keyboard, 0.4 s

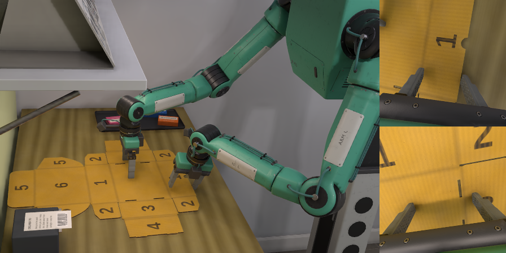R -130 848 1464, 0 100 0, -27 0 96, 109. L 56 839 1361, -24 93 27, 95 17 26, 71. Base. Camera 862, 4 42 91, 100 -9 0

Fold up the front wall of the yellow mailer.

L> a5 r24 s1 k2 e1 j5 x1
